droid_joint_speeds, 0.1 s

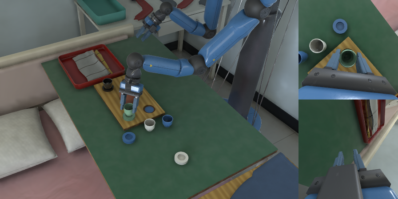R joints 4 -6 134 3 -86 -93, 502 -235 87, 67 0 -75, 75 0 67, 33. L joints 5 40 74 -17 -98 -136, 693 334 80, 22 31 -93, 81 -59 0, 49. Torso joints 547. Base. Camera 884 1376 1097, -20 -71 -67, -97 25 2

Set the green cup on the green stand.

[0.00, 0.00, 0.00, 0.00, 0.00, 0.00, 0.65, -0.04, -0.01, -0.08, -0.01, 0.07, 0.06, 0.53, 0.000, 0.000, 0.000, 0.00]
